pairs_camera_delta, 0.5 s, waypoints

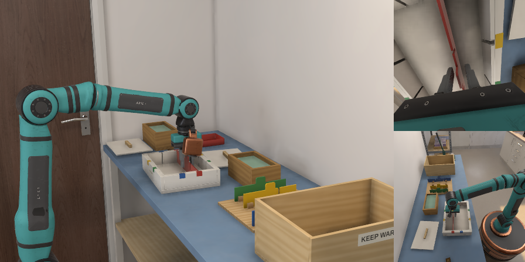R -37 126 2115, 3 97 24, 95 -10 29, 27. Base. Camera 703, -3 -97 -25

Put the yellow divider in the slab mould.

position x=+3 y=-48 z=-18 rotation rx=+0.0 ry=+0.9 rz=+0.4 | base forward=+0 left=+0 turn_left=+0.0
